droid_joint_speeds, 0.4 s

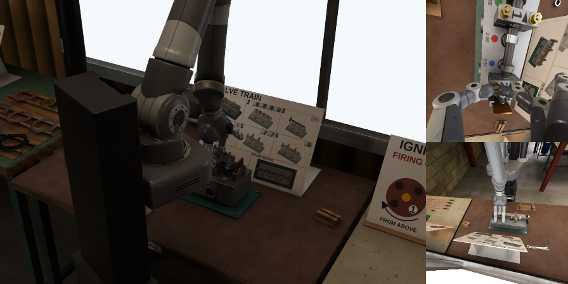R joints -15 29 15 144 -114 9 111, 372 171 161, 16 7 -98, 89 42 18, 6, tips 0 -18 158, 30 118 163, 0 12 160, -30 119 162. Torso joints 931. Base. Camera -540 -967 1078, 53 68 -51, 79 -62 0

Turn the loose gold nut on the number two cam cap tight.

[-0.11, 0.06, 0.11, -0.14, 1.27, 0.43, 0.73, 1.00, 0.000, 0.006, -0.002, 0.000, -0.024, 0.016, 0.000, -0.006, -0.003, 0.000, -0.026, 0.018, -0.001, 0.000, 0.000, 0.000]
